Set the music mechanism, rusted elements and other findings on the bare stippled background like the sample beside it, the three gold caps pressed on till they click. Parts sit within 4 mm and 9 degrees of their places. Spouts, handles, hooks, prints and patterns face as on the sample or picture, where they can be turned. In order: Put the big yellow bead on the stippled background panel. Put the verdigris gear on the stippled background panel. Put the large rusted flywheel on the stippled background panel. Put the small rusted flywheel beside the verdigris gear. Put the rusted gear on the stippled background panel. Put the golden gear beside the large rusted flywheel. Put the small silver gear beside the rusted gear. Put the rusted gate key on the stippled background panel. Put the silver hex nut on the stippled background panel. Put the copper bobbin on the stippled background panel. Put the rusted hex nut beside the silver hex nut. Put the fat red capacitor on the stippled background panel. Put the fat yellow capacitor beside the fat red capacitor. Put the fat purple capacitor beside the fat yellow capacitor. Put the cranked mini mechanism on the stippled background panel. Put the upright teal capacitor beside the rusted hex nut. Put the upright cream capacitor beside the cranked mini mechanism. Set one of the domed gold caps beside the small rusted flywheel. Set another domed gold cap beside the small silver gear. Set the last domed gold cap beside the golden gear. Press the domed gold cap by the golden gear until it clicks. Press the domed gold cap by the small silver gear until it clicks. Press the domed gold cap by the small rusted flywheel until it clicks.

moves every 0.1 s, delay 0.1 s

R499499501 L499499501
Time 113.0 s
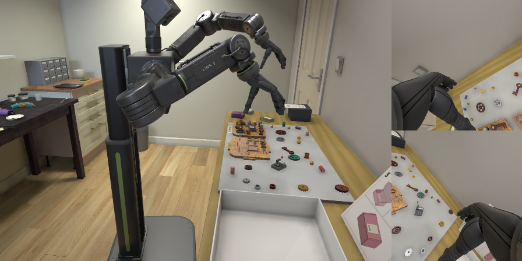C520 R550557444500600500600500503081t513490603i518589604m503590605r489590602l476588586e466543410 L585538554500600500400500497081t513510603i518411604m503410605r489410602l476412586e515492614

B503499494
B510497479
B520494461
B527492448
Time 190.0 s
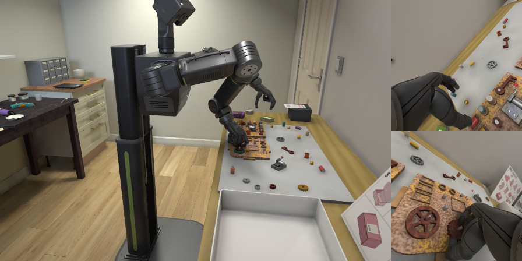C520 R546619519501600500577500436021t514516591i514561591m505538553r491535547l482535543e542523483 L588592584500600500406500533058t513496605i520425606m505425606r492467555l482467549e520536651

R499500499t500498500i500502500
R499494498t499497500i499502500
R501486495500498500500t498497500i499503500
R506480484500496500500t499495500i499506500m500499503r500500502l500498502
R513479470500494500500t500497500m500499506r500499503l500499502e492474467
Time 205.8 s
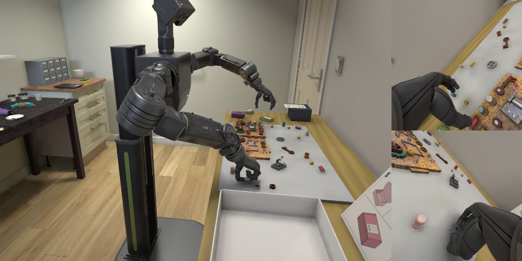C520 R544619450500600500599500516008t514524590i515554592m505536556r491534551l482533546e468545402 L588592584500600500406500533058t513496605i520425606m505425606r492467555l482467549e520536651

R518474525500504500500e528498502 Le501501500
R525475535500505500500m500500498r500501498l500501498e546497505
R529479545500505500500
R529482552500505499500
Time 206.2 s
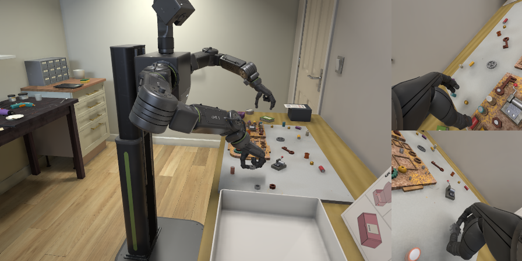C520 R552611460499600500599501511008t515524590i515553592m505536554r492535549l482534544e481543404 L588592584500600500406500533058t513496605i520425606m505425606r492467555l482467549e520536651

R524485558500504499500t500507497m500501499r500501498l500501499
R517488562500504499500
R508491564500504500500e567500534
R500494565500504500500e564501539
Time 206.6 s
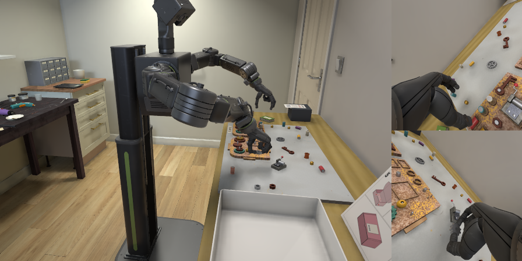C520 R559607480500600500600500505009t515524590i515553592m505537553r492535547l482535543e504543412 L588592584500600500406500533058t513496605i520425606m505425606r492467555l482467549e520536651

R491497565501504500500e563493548
R484499564501504499500e560486555
R478501561501503499500e556476561
R474504556500503500500e550475568
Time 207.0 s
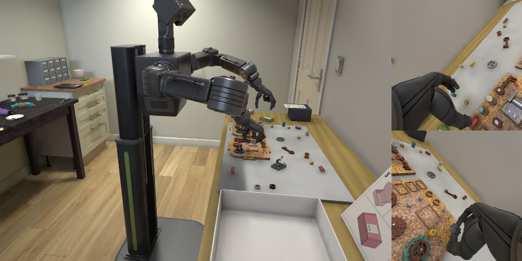C520 R556606502500600501600500501009t515524590i515553592m505537553r492535547l482535543e525539429 L588592584500600500406500533058t513496605i520425606m505425606r492467555l482467549e520536651

R473507548500504500500e542473569
R476509539500504500500e532475566
R481512528500504500500e522482555
R487513518500504500500e514491541
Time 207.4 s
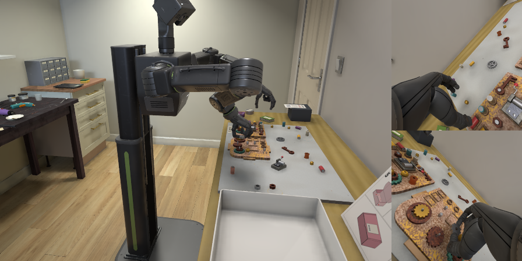C520 R549609516501600500600499497009t515524590i515553592m505537553r492535547l482535543e536533447 L588592584500600500406500533058t513496605i520425606m505425606r492467555l482467549e520536651

R493509508e507496523
hold
R498501500
hold
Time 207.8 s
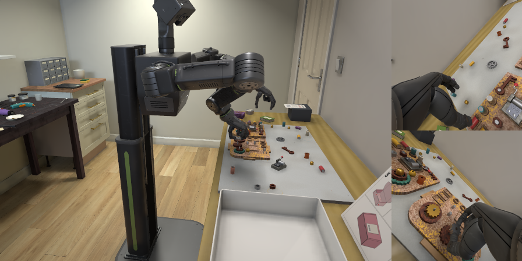C520 R546612519501600500600499494009t515524590i515553592m505537553r492535547l482535543e540530458 L588592584500600500406500533058t513496605i520425606m505425606r492467555l482467549e520536651

hold
R499500499500497500500e499496499
R498501498500495500500e499492499
R498502498500495500500e499490502
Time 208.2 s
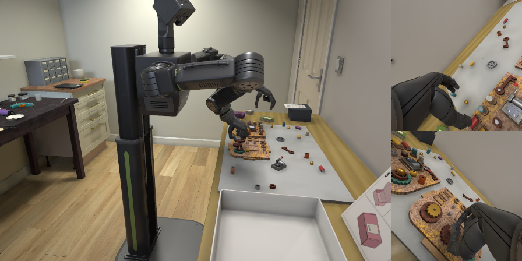C520 R546612519500600500600500496009t515524590i515553592m505537553r492535547l482535543e540529458 L588592584500600500406500533058t513496605i520425606m505425606r492467555l482467549e520536651

R498503498e500490505
R499503499
R499503499
R499504499
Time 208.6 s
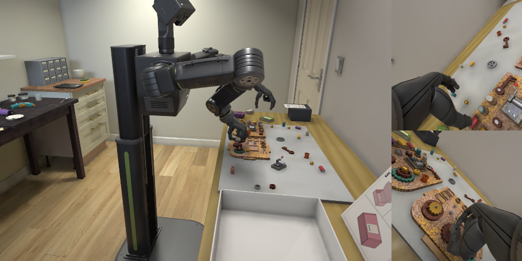C520 R546613519500600500600500499009t515524590i515553592m505537553r492535547l482535543e540527459 L588592584500600500406500533058t513496605i520425606m505425606r492467555l482467549e520536651

R499505499
R499507499
R499508500
R499508500
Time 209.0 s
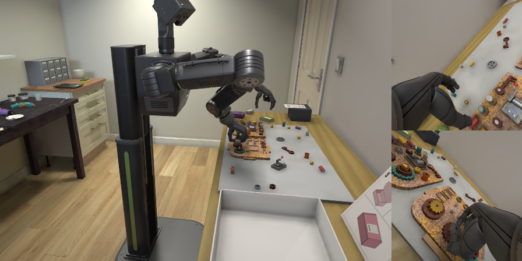C520 R546615519500600500600500499009t514524590i515553592m505537553r492535547l482535543e540528459 L588592584500600500406500533058t513496605i520425606m505425606r492467555l482467549e520536651

R499506499
R499504499
hold
hold
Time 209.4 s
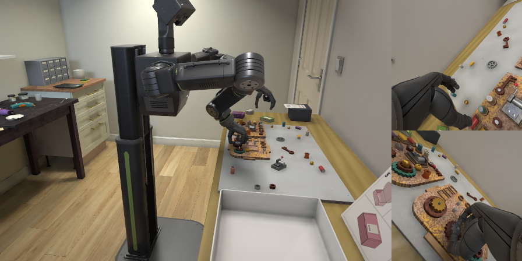C520 R546617519500600500600500499009t514524590i515553592m505537553r492535547l482535543e541531460 L588592584500600500406500533058t513496605i520425606m505425606r492467555l482467549e520536651

Rt500505498i501494497r500501500
R499501500t500502499i500498499r500501500
Rt500499500i500501500r500499500
R499500500t500498500r500499500
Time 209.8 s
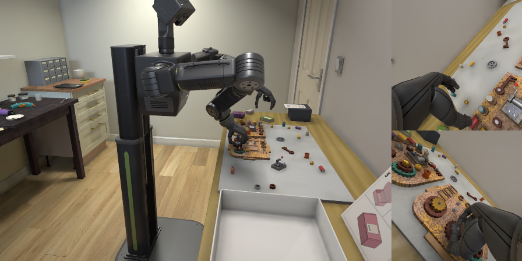C520 R546617519500600500600500499009t514524590i515554591m505537553r492536547l482535543e541531460 L588592584500600500406500533058t513496605i520425606m505425606r492467555l482467549e520536651

R500493499500499500500t500497500i500502500
R503486498500497500500t500497500i500503500e496484494
R514480496500492500500t499495500i499506500m500500501r500500501l500500501e491476487
R527479493500488500500t499497500m500499505r500498502l500499503e488473479
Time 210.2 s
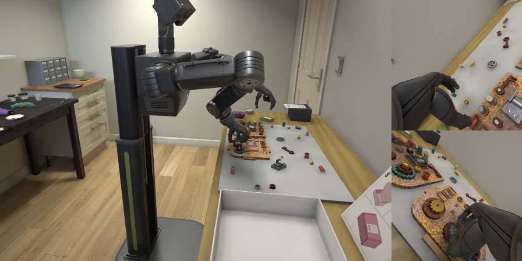C520 R547614519500600500600500502015t514520590i514558591m505537553r492535548l481535543e540527458 L588592584500600500406500533058t513496605i520425606m505425606r492467555l482467549e520536651

R543484490500486500500m500499506r500499505e486477474
R554489487501487500500m500499506l501499504e487489471
R560495486501488500500m500500505r500500503e489503471
R562499485501488500500r500500502e492515473
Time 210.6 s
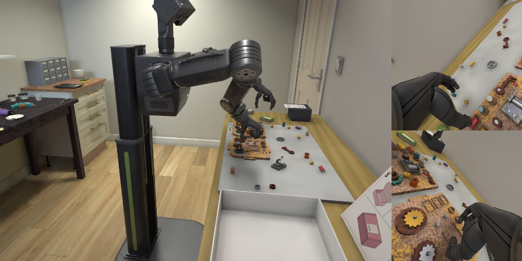C520 R564610515499600500598501518018t513518590i514561591m505536560r492534552l482534548e535522449 L588592584500600500406500533058t513496605i520425606m505425606r492467555l482467549e520536651

R562503485500488499500r500500502l500500501e497518484
R561505485500488499500l500500501e500521490
R558507486500489499500r500500502e503519498
R554509488501489499500l500500501e504522500
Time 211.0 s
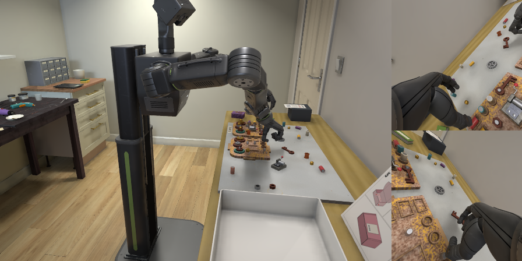C520 R585611510499600500595501531018t513518590i514561591m505536562r492534554l482534549e534527445 L588592584500600500406500533058t513496605i520425606m505425606r492467555l482467549e520536651

R545510490501488499500e506518506
R534510492500489499500e505518505
R520507495500492499500l500499501
hold
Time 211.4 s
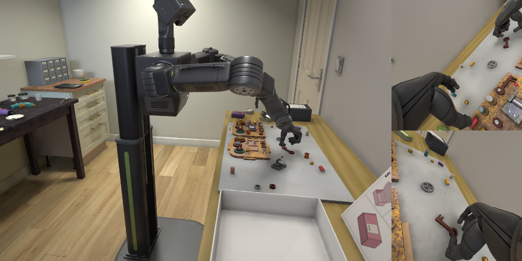C520 R598614507499600500591501542018t513518590i514561591m505536562r492534555l482534550e536532446 L588592584500600500406500533058t513496605i520425606m505425606r492467555l482467549e520536651

hold
hold
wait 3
R498500498
hold
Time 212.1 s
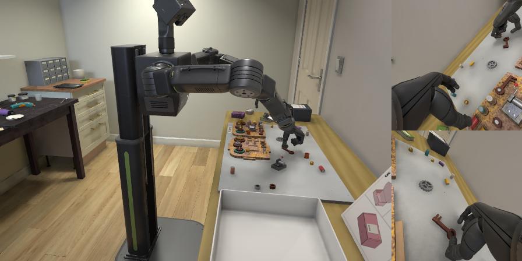C520 R599615507500600500590500544018t513518590i514561591m505536562r492534555l482533550e536534446 L588592584500600500406500533058t513496605i520425606m505425606r492467555l482467549e520536651

hold
hold
hold
R499502504t501505500i501495500
R499506507
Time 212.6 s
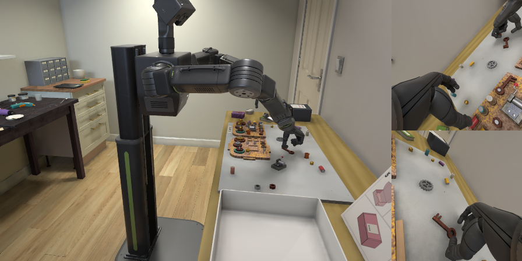C520 R599615507500600500590500544018t513518590i514561591m505536562r492534555l482533550e536534446 L588592584500600500406500533058t513496605i520425606m505425606r492467555l482467549e520536651

R499511508500501500500i501495500
R500514506i500498500
R499514504
R499512502t500498500i500498500
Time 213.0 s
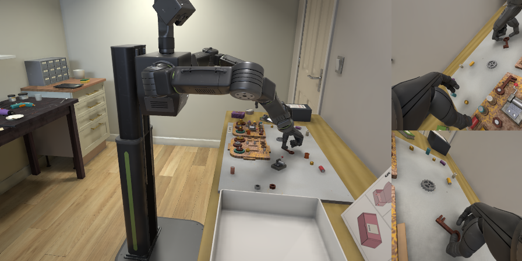C520 R599619510499600500590500543010t514523590i515555591m505536562r492534555l482533550e537537449 L588592584500600500406500533058t513496605i520425606m505425606r492467555l482467549e520536651

R499508500t500502499i501495499m500500499r500500498l501500498
R499506499t500499500i500499500m500500501r499500500l501500500
Rt500503499i500498499m500500499r500500499l500500499
Rt500500501i499503501m500500501r500500501l500500501
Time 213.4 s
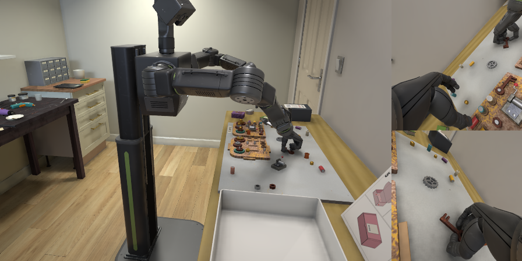C520 R599622510500600500590500543009t514523590i515553591m505536562r491534555l482533550e538539449 L588592584500600500406500533058t513496605i520425606m505425606r492467555l482467549e520536651

hold
hold
R499501499i499503501
hold
R499502499i499503501
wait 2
Rt500504500i500497501
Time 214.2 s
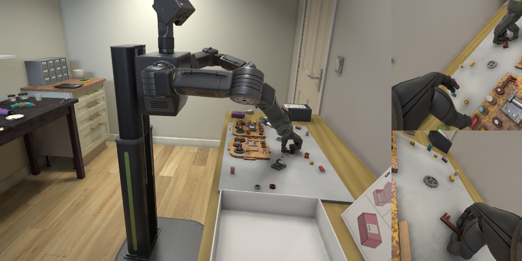C520 R599622510500600500590500543008t514524590i515554591m505536563r492534555l482533550e538540449 L588592584500600500406500533058t513496605i520425606m505425606r492467555l482467549e520536651

Ri500496501
hold
Rt500503500i500496500
Ri500496500
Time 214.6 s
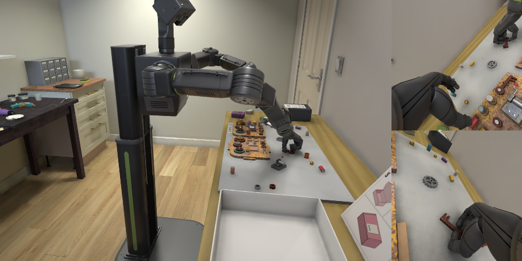C520 R600622510500600500590500543004t514528590i515552591m505536563r492534555l482533550e538540449 L588592584500600500406500533058t513496605i520425606m505425606r492467555l482467549e520536651

Rt500499500
Rt500496500i500496501
Ri500496501
Ri500496501
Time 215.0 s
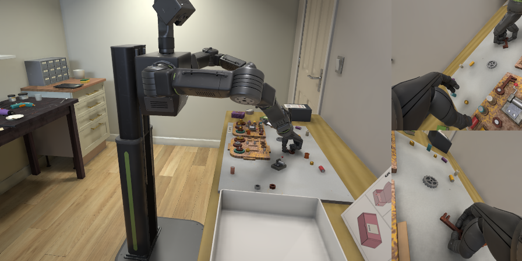C520 R600622510500600500590500543004t514526590i515549591m505536563r492534555l482533550e538540449 L588592584500600500406500533058t513496605i520425606m505425606r492467555l482467549e520536651

Ri500495500
hold
Ri500495500
Rt500502500i500499500
Rt501507498i501495497m500500498r500500498l500500498
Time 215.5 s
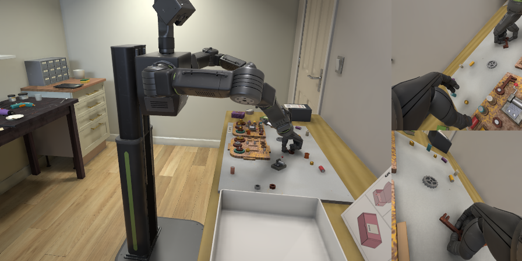C520 R600622510500600500590500543004t514525590i516546591m505536563r492534555l482533550e538540449 L588592584500600500406500533058t513496605i520425606m505425606r492467555l482467549e520536651

Rt501511495i502491494m500500497l501500498
Rt501511495i502489494r500500497l501500498
R498499499500499500500m500500497l501500498
R498495499500498500500r500500498
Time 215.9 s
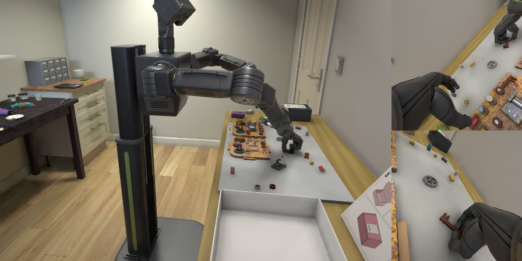C520 R599622510500600500590500543000t515528590i516545590m505536560r492534553l483533548e538540449 L588592584500600500406500533058t513496605i520425606m505425606r492467555l482467549e520536651

R498493499500493500500t501511495m500500497r500500498l500500498
R498493499500486500500r500500498l500500498e499496498
R498495499500481500500e498499496
R498497498500478500500i502489493m500500497r500500498l500501498e497508493
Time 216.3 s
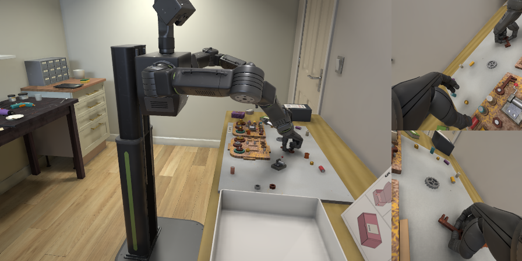C520 R599621510500600500587500549000t514528590i517544591m505536557r492533551l482533546e537538448 L588592584500600500406500533058t513496605i520425606m505425606r492467555l482467549e520536651

R498498497500477500500
R498499497500476500500
R497499497501476499500m500501499r500501499l500501499
R497498496501476499500
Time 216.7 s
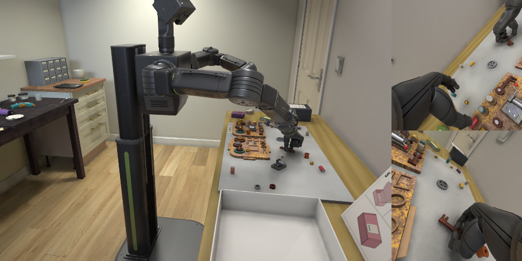C520 R599620509499600499569501573000t514528590i516544592m505536554r492533549l482534544e536543445 L588592584500600500406500533058t513496605i520425606m505425606r492467555l482467549e520535651

R497498496501476499500
R497499495500476500500
R497499496500476500500m500501499r500501499l500501499
R497500496500476500500
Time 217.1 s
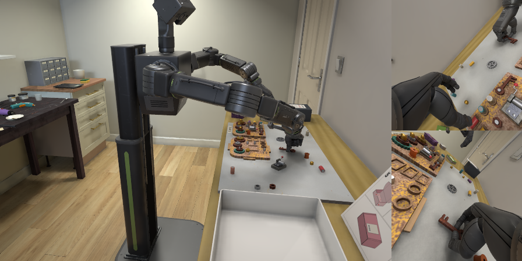C520 R598620508499600500546500589000t514528590i516544592m505537553r492534548l482534544e534551444 L588592584500600500406500533058t513496605i520425606m505425606r492467555l482467549e520535651

R497500496500476500500
R496500496500476500500
R497499496500476500500t502511494r499501499
R497500496500476500500
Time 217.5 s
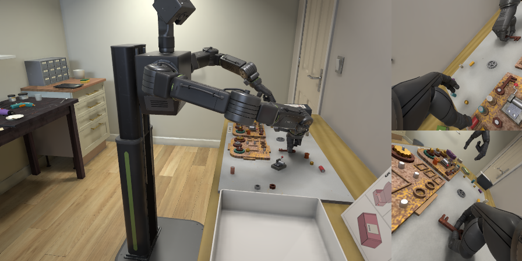C520 R598620507499600500519500598000t514528590i516544592m505538552r492535547l482535543e535556447 L588592584500600500406500533058t513496605i520425606m505425606r492467555l482467549e520535651

R497500497500476499500
R497501497500476500500e509501523
R498500498500477500500
R499501498500478500500
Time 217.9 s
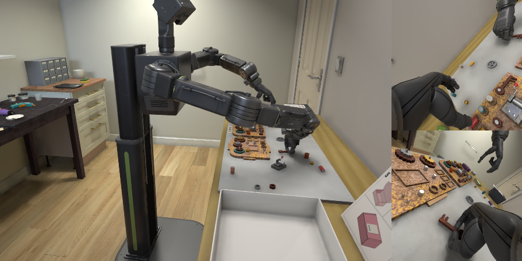C520 R597621506500600500494500600000t514528590i516544592m505538552r491536547l482535543e537558452 L588592584500600500406500533058t513496605i520425606m505425606r492467555l482467549e520536651

R499501499500483500500
R498501499500490500500
hold
hold
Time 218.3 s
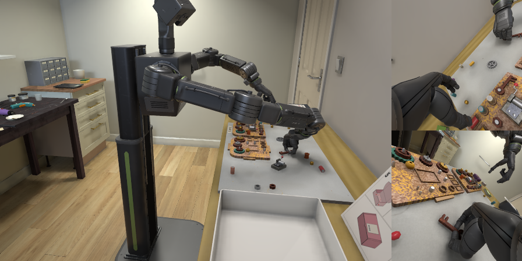C520 R597621506499600500473499596000t514528590i516544592m505538552r491536547l482535543e539558459 L588592584500600500406500533058t513496605i520425606m505425606r492467555l482467549e520536651

hold
hold
R499501499
R499503499
R499505499
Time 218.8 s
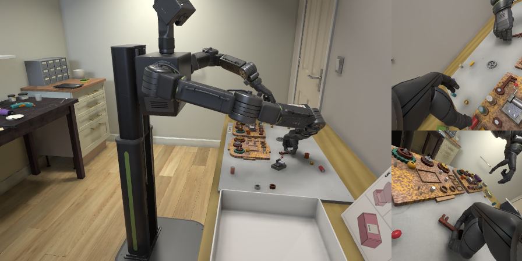C520 R597621505499600500472500596000t514528590i516544592m505538552r491536547l482535543e539559460 L588592584500600500406500533058t513496605i520425606m505425606r492467555l482467549e520536651

R498504500
R498503500
hold
hold
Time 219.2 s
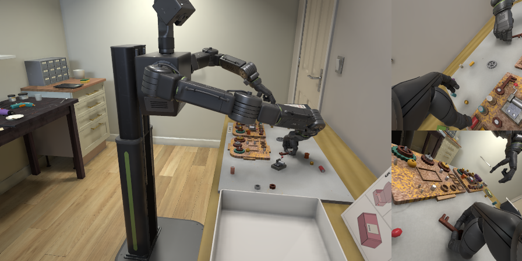C520 R597622505499600500472499596001t514528590i516544591m505538552r491536547l482535543e539559461 L588592584500600500406500533058t513496605i520425606m505425606r492467555l482467549e520536651

hold
Lt500501500i499498500m500505499
Lt500506500i497493500m499519492
Lt500511499i495488499m499532477
Lt500512498i494489498m500531466
Li496493498m501518467
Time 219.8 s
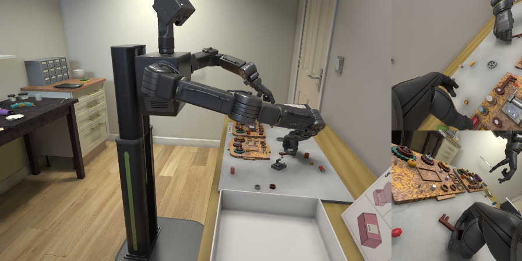C520 R597622506499600500472499596001t514527590i516544591m505538552r491536547l482535543e539559461 L588592584500600500406500533058t513504604i516415605m504452590r492467555l482467549e520536651

Lm500506481
Lt500502500m500501492
Lm500500497
hold
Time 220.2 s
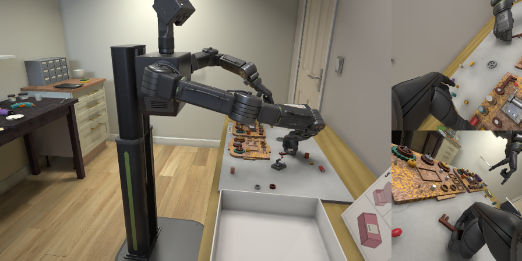C520 R597622506499600500472499596001t514527590i516544591m505538552r491536547l482535543e539559461 L588592584500600500406500533061t513511603i513411604m505463564r492467555l482467549e520536651

Rt501507498i501494497 L499499498t500491500i499509499
R498503499t500501500i500499500 L500499496500501500500t500488497i500516492
Rt500499500i500501500 L500500495500502500500t500488494i500517488
Rt500498500i500502500 L500500494t500489488i501512489
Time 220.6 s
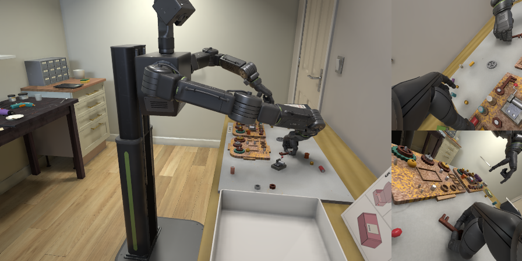C520 R597622506499600500472499596001t514527590i516544591m505538552r491536547l482535543e539559461 L588592584500600500406500533048t513503603i513422602m505463563r492467555l482467549e520536651

R498499499t500497500i499503500 L500500493500502500500t501489490i501510495
R498491499500502500500t500496501i499504501 L500500493500502499500t501489493i501510499
R498482498500507499500t500496501i499505501 L500500493500503499500t500490497i501511500
R497473496500514499500t500498501i499506501m500499502r500500501l500500501e496481471 L500499493t500490499i500505500
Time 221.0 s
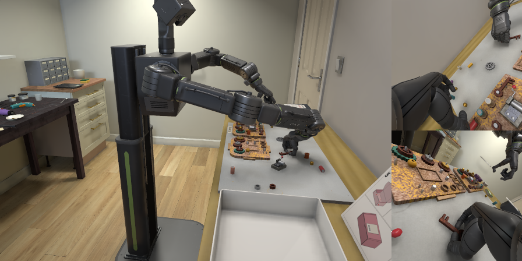C520 R597621506499600500473500596006t514524590i516547591m505538552r491536547l482535543e539558458 L588593582500600500407500536023t514487591i514439592m505463563r492467555l482467549e522536650

R495469492500520499500t500502500m500499506r500498505l501498504e492478462 L500500486500505500500i500501500
R493469488500523500500t500503500m500498506r500499504l500499503 L503502473500509500500t500500499i500502498m500500499e522491485
R491471484500523500500m500499506r500498504l501498504 L505505458500514500500t500505500i500502500m501500500
R489474480501523500500m500500504r500499504l500500503 L508506446500517500500t500499500i500502500m500500501
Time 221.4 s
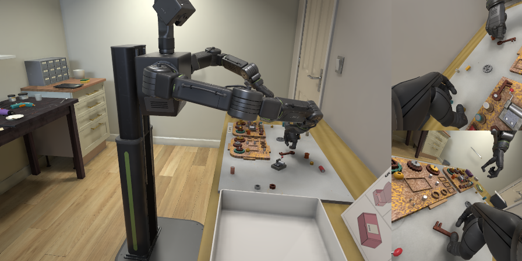C520 R596611503500600499496501600007t514525590i515552591m505536558r491534551l482534546e535550444 L589593576500600500409500542015t514481590i514443591m505463562r492467555l482467549e528534646

R487476477501523500500m500501503r500500504l500500501 L508508439500518500500t501497500m500500501
R485478475501523501500m500500502l500500501 L508509437500519500500t501496500i500501500
R484480473501523501500t500501500l500500501 L508511436499519500500
R483481471501523500500r500500501e473478467 L508512437499519499500t500498499i501504499m500500499e539500452
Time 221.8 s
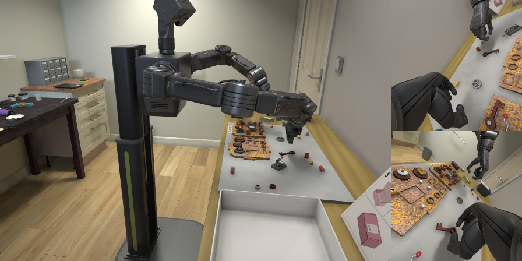C520 R592603495500600500523500597006t514526590i515552591m506536562r491534555l482534548e527544431 L592596556499600501421499561012t514479591i514445592m505463563r492467555l482467549e542532633

R483484468500523500500 L508513437499518499500t500499500i500501500e536501450
R482485467500523500500 L508514438499518499500t500499500i500501500
R481487466500523501500 L508517438499519500500t500499500i500498500
R481488465500523501500 L509520439499520500500t500499500i500499500m500500501
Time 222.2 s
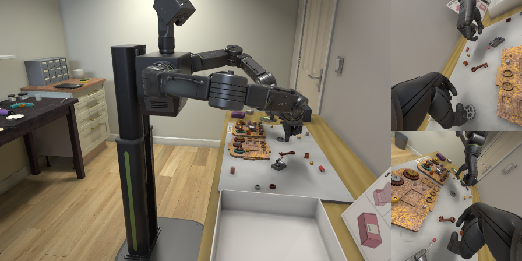C520 R586598485500600500549500587005t514526590i515552591m506536562r491534556l481534549e516536420 L595601534500600500436500576010t514477590i515446591m505463562r492467555l482467549e553533615

R481490464500523501500 L508522442500521499500
R481491464500523500500 L508524447499522499500
R480492465500523500500 L506525455499522499500
R480493466500523500500 L504524466499520499500
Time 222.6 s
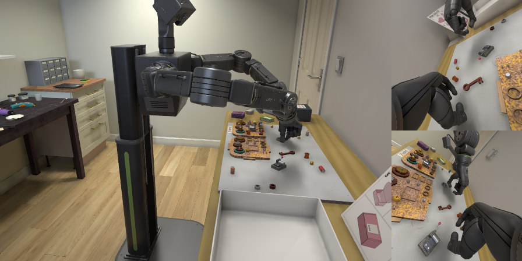C520 R580595472500600500571500571005t514526590i515552591m506536562r491534556l481534549e504533412 L598609515499600501457499590009t514476590i515445591m505463563r492467555l482467549e559541598

R481494467500523500500e466496484 L502520478499516499500
R482495468500523501500e469498487
R483495470500523501500e471499489 L500505497
R484496471500524501500
